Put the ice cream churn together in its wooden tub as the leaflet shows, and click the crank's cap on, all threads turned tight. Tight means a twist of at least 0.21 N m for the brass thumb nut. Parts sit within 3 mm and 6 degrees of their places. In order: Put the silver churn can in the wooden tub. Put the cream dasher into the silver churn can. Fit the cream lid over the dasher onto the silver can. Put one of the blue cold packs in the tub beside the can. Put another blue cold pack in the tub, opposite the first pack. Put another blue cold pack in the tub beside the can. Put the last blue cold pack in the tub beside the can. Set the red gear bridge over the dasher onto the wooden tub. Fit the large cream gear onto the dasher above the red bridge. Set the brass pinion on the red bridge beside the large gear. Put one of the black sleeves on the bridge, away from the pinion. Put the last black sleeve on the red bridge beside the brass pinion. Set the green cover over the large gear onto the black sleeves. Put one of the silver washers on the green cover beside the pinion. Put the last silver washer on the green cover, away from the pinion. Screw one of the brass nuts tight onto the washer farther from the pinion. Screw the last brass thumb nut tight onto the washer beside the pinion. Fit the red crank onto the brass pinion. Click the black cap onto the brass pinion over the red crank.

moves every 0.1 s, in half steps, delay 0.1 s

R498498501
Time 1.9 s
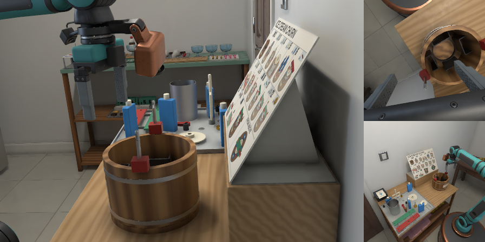C518 R460553436500600500536500593110

R502500524
R509504560500498500500
R516506601
R522510635500496500500
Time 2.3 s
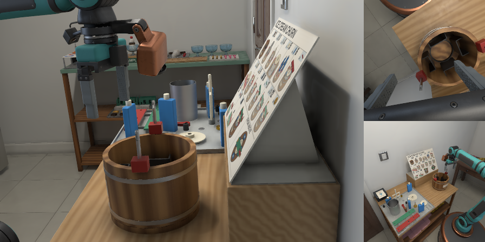C518 R461553441500600500536500593110

R527510653500496500500
R529512663502494499500
R530512665
R528512666502496499500
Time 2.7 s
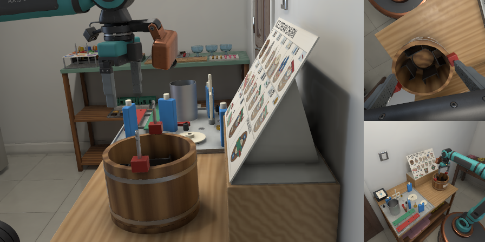C518 R466555466500600499534501594110

R528512666502496499500
R530512665502496499500
R530512665502496499500
R530512665502496499500
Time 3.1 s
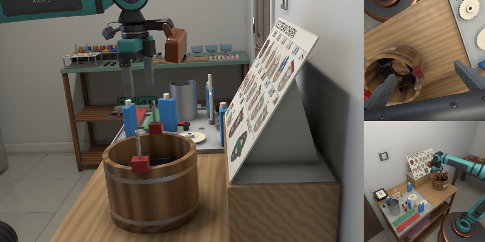C518 R471558493500600499531501595110

R530512665503496501500
R530512665503494501500
R530512665
R530512665502494499500
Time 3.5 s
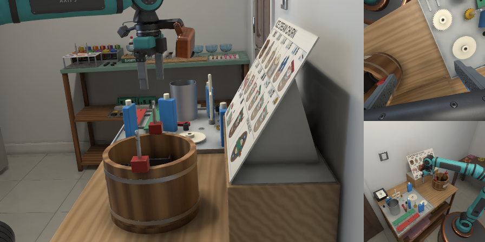C518 R477560520500600499529501596110

R529512663
R529512663502496499500
R529514663503496501500
R530512665503496501500
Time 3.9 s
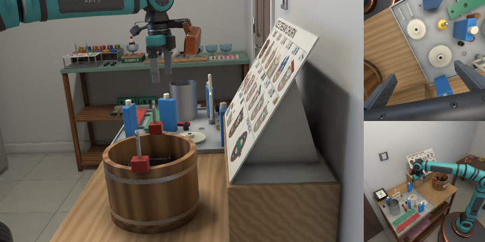C518 R482562547500600499526501596110

R530512665502494499500
R530512665
R529512663502496499500
R529512663503496501500
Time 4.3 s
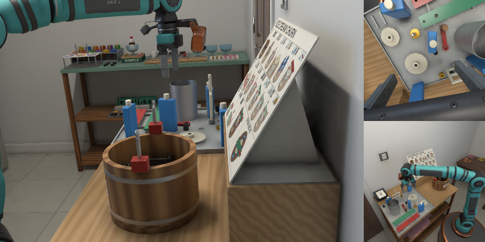C518 R488565574500600499523501597110

R529512663503496501500
R529512661502494499500
R525512645
R520510620500496500500
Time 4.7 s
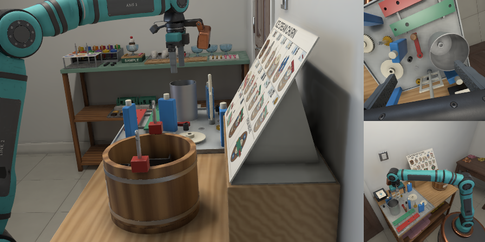C518 R493567601500600499521501598110

R512506581
R506500543
hold
hold
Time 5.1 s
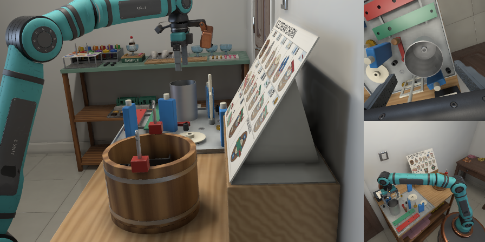C518 R496569615500600499520501598110

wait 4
R496496498
R496494498
hold
hold
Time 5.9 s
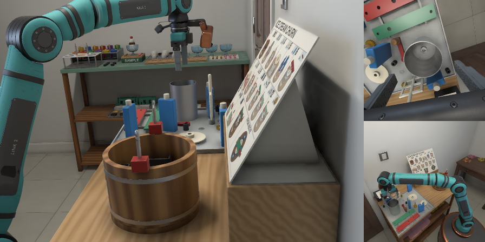C518 R496568615500600499520501598110

hold
R496522498
R495546496
R496570493
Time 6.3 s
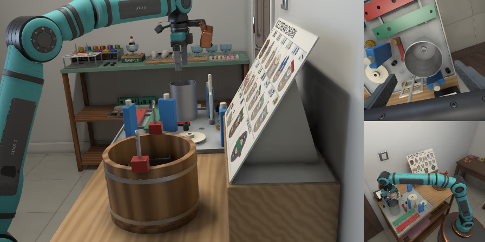C518 R495570615500600499520501598110

R497576495
R497574495
R498568497
R498552497
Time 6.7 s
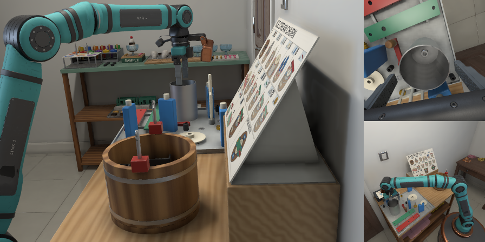C518 R495582614500600499520501598110

R499536498
R497518499
hold
hold
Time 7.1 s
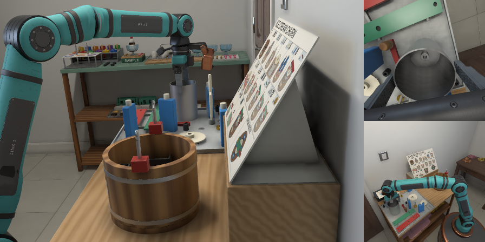C518 R495589614500600499520501598110

hold
R497496499500500500493
hold
R497496499500500500493
hold
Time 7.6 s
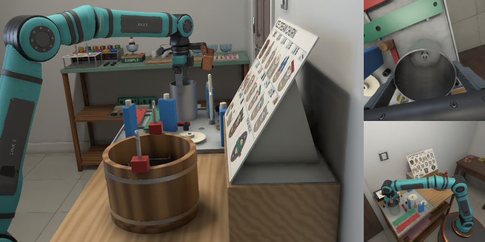C518 R495589614500600499520501598103

R497498499502500499493
hold
R499490498
R498460497500500500504
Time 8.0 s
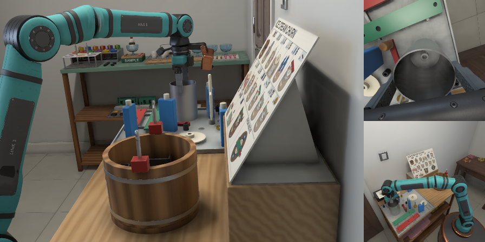C518 R495589614500600500520500598100

R498418492
R494374481
R493348467
R492342445
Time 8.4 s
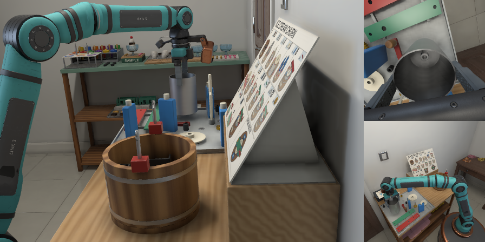C518 R495579613500600499520501598100

R490348423
R488366399
R486386379
R484408362
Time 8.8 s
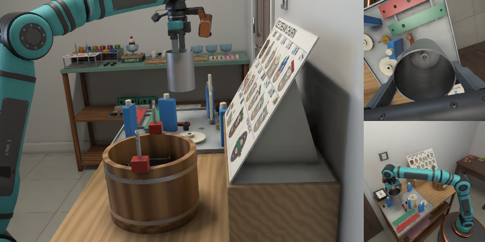C518 R494555602500600500520500598100

R483428349
R481444341
R480456336
R480462336
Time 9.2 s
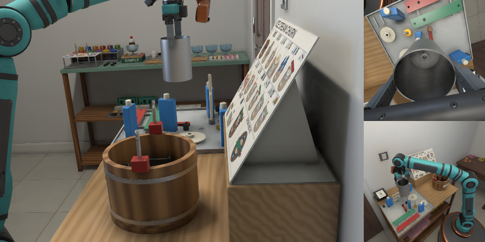C518 R492542578500600500520500598100

R480466336
R480466336
R480466336
R481464334
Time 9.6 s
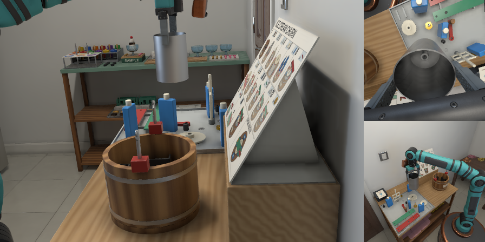C518 R488536551500600500520500598100

R481466334
R481466334
R482466335
R482464335
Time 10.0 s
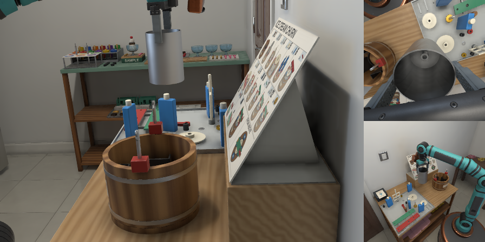C518 R485531524500600500520500598100

R481466334
R481466334
R481468334
R481476334
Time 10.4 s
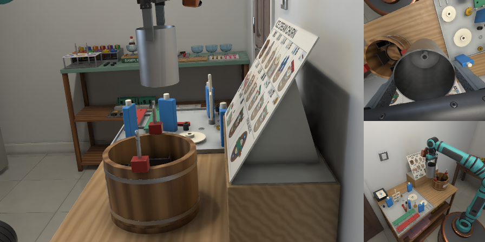C518 R482526496500600500520500598100

R481490334
R483522341
R484556355
R488596385
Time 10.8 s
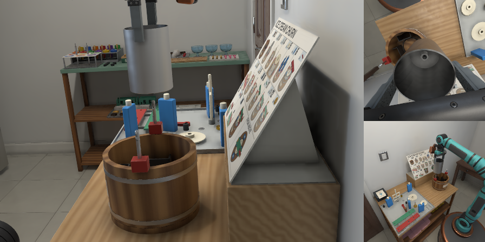C518 R479524469500600500520500598100

R489624416500500500500
R493626451
R496608477
R498568492
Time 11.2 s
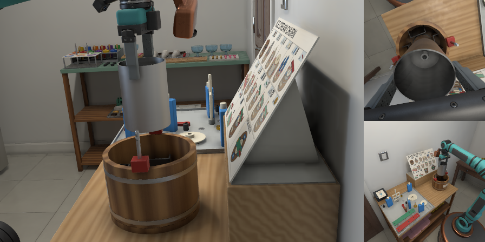C518 R477542453500600500520500598100

R499532498
hold
hold
hold
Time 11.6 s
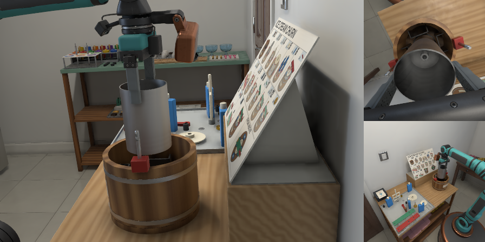C518 R477551452500600500520500598100

hold
hold
R498496501
R498496504
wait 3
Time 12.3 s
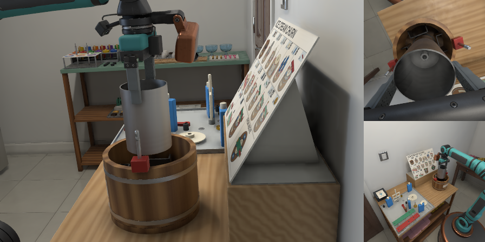C518 R477551452500600500520500598100

hold
R497508499
R497518499
R497528499
R498530501
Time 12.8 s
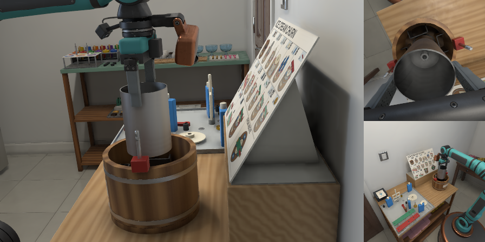C518 R477553452500600500520500598100

R498530501
R498530501
R497528499
R497530499
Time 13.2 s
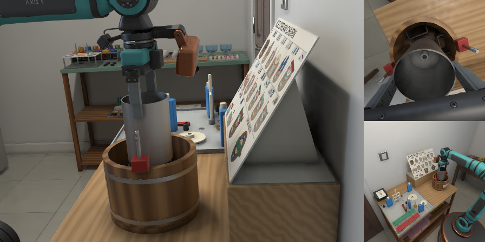C518 R477559452500600500520500598100

R497528499
R498530501
R498530501
R498530501
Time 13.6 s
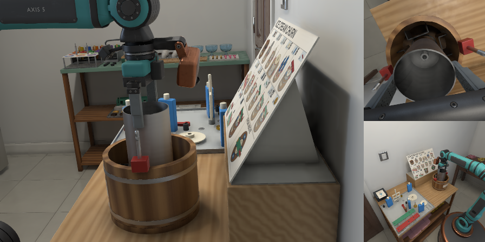C518 R477565452500600500520500598100

R497530499
R497530499
R497528499
R498528501
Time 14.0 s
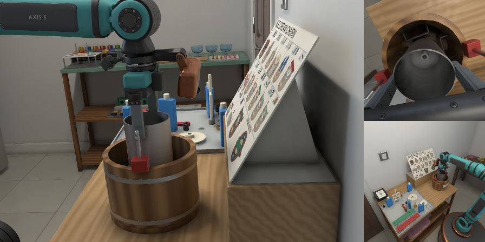C518 R477570452500600500520500598100

R498528501
R498530501
R497530499
R497530499
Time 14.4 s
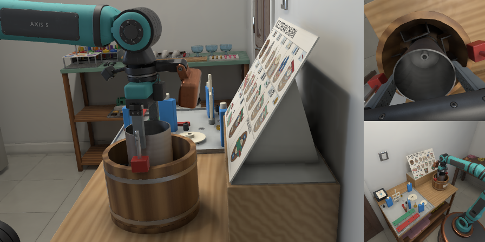C518 R477576452500600500520500598100

R497528499
R498528501
R498528501
R498526501
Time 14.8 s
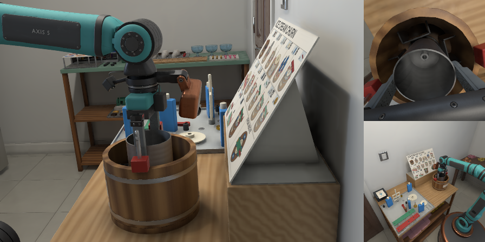C518 R477582452500600500520500598100

R497526499
R497524499
R497516499
hold
